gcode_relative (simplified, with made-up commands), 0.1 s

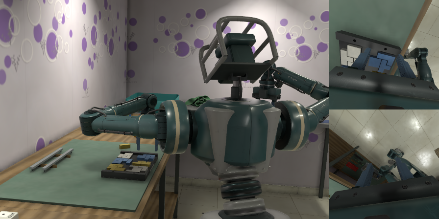R 341 -271 221, -1 0 -100, -78 -62 0, 57. L 414 235 63, -1 -1 -100, -29 -96 1, 67. Base. Camera -1118 485 499, 97 -20 -17, -20 -98 3

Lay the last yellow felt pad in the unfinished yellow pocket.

T2 G91 G1 X22.5 Y9.4 Z1.0 A0.3 B-0.3 C3.7 S67.2
